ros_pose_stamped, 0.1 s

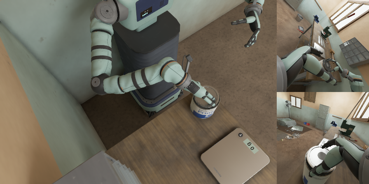R 578 -79 134, 12 51 -85, 99 -2 13, 81, tips 13 -10 103, 18 77 106, 4 95 104. L 493 143 250, 0 -100 5, -94 2 35, 81, tips 13 10 103, 18 -89 104, 3 -89 105. Camera 780 -430 928, -42 15 -90, 55 83 -12
right_pose: {position: {x: 0.5780, y: -0.0791, z: 0.1338}, orientation: {x: -0.673, y: -0.687, z: -0.233, w: 0.141}}
right_gripper: {position: 0.0806}
right_thumb: {thumb_x: 0.0125, thumb_y: -0.0095, thumb_z: 0.1033}
right_index: {index_x: 0.0175, index_y: 0.0768, index_z: 0.1057}
right_middle: {middle_x: 0.0037, middle_y: 0.0949, middle_z: 0.1039}
left_pose: {position: {x: 0.4925, y: 0.1427, z: 0.2502}, orientation: {x: 0.567, y: -0.394, z: 0.412, w: 0.595}}
left_gripper: {position: 0.0806}
left_thumb: {thumb_x: 0.0127, thumb_y: 0.0102, thumb_z: 0.1033}
left_index: {index_x: 0.0178, index_y: -0.0890, index_z: 0.1043}
left_middle: {middle_x: 0.0034, middle_y: -0.0895, middle_z: 0.1053}

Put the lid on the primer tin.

right_pose: {position: {x: 0.5782, y: -0.0792, z: 0.1337}, orientation: {x: -0.673, y: -0.687, z: -0.233, w: 0.141}}
right_gripper: {position: 0.0693}
right_thumb: {thumb_x: 0.0126, thumb_y: -0.0074, thumb_z: 0.1042}
right_index: {index_x: 0.0175, index_y: 0.0787, index_z: 0.1057}
right_middle: {middle_x: 0.0035, middle_y: 0.0917, middle_z: 0.1049}
left_pose: {position: {x: 0.4925, y: 0.1426, z: 0.2503}, orientation: {x: 0.567, y: -0.394, z: 0.412, w: 0.595}}
